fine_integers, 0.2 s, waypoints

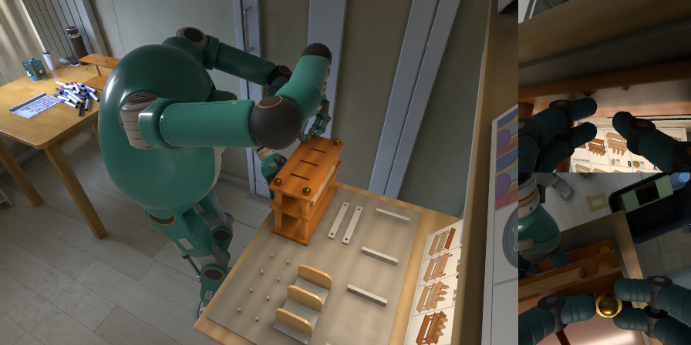R 411 -76 188, 0 1 -100, 67 74 1, 11, tips 0 -14 128, 12 15 130, -12 13 130. L 360 -185 43, 47 -64 -61, 80 60 0, 12, tips 0 15 145, 12 -15 146, -12 -14 147. Base. Camera 323 -867 753, -6 75 -66, 100 4 -5
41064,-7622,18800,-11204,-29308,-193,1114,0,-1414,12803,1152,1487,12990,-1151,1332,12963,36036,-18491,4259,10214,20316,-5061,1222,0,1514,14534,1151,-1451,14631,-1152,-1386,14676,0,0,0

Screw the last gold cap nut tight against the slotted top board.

41097,-7647,18802,-17067,-26361,-202,0,0,-1014,12603,1152,987,12790,-1151,1019,12894,35947,-18483,3881,10252,20373,-5026,1452,0,1498,14512,1151,-1937,14825,-1151,-1417,14687,-5,-6,-3
